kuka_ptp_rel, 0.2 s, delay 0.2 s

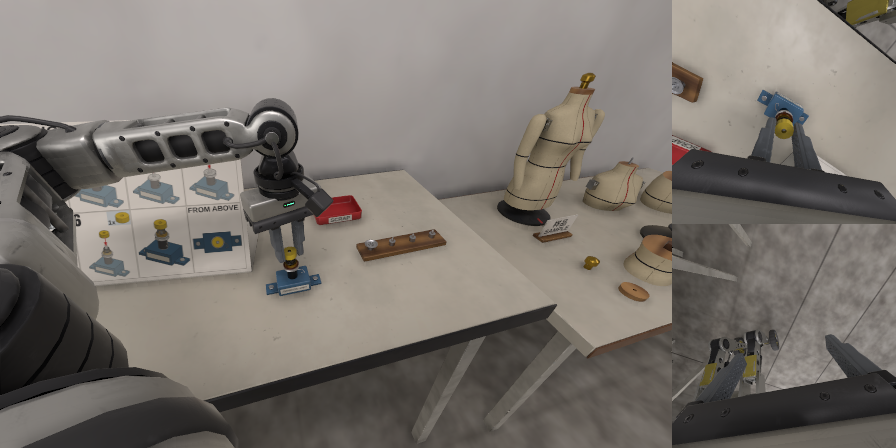R joints 8 101 7 126 108 -95 37, 303 -359 147, 0 0 -100, 0 -100 0, 110. L joints 96 82 -88 125 -85 96 -66, 335 333 88, 0 0 -100, -94 33 0, 24. Torso joints 358. Base. Head 38 36. Camera 109 54 397, 64 50 -58, 61 -79 0

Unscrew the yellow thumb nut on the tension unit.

R: PTP_REL {A1 0.14, A2 -0.08, A3 -0.07, A4 0.03, A5 -0.03, A6 -0.08, A7 0.02}
L: PTP_REL {A1 -0.92, A2 0.35, A3 1.07, A4 0.50, A5 -0.41, A6 -0.22, A7 22.39}
L: GRIP(0.0)
